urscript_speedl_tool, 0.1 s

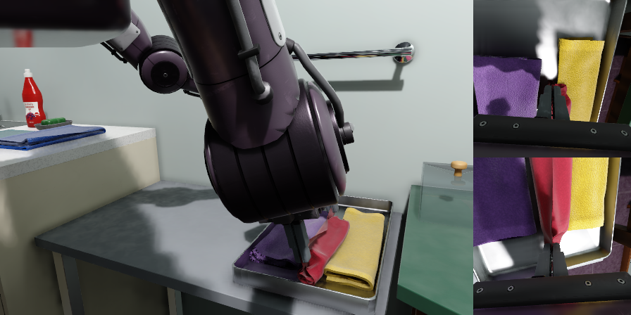R 103 327 567, 23 97 -11, 85 -26 -46, 2. L 210 324 770, 26 96 -11, 84 -28 -47, 2. Base. Camera 1104, -1 25 97, 100 4 0

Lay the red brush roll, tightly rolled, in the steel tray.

speedl(in_tool([0.000, 0.000, 0.000, 0.00, 0.00, 0.00]), a=5) # right
rq_move(246) # right
speedl(in_tool([0.000, 0.003, 0.002, 0.00, 0.00, 0.00]), a=5) # left
rq_move(204) # left
set_base([0.000, 0.000, 0.00])
